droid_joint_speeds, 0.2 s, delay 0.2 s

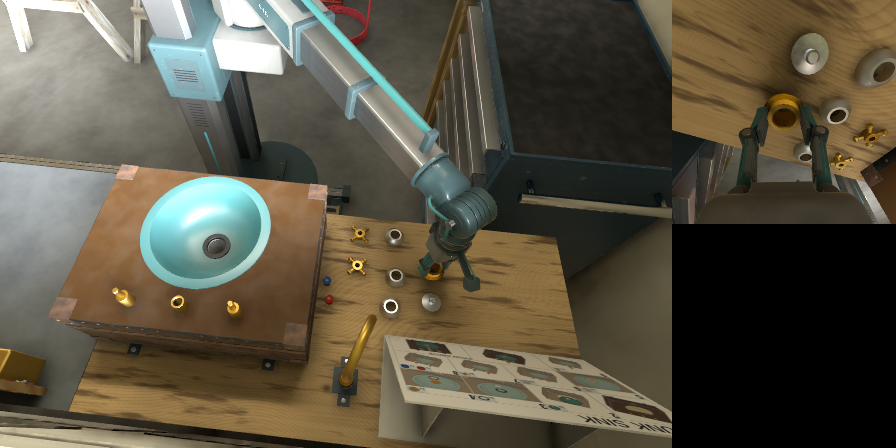R joints 50 85 167 175 0 -85 -166, 568 -610 48, 0 0 -100, -90 -44 0, 40. Torso joints 632. Camera 362 -970 823, -3 49 -87, 99 11 3

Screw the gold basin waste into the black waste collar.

[0.11, 0.26, -0.031, -0.032, 0.00, -0.25, 0.05, 1.00, 0.000]
